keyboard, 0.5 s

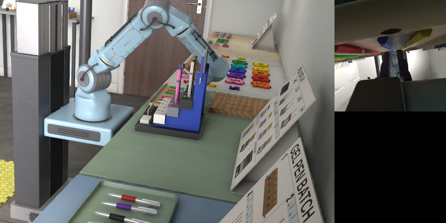R 85 466 1598, -72 68 10, -13 1 -99, 14. Base. Camera 494, 3 31 95, 100 -9 0

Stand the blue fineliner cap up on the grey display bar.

> f7 s2 x3
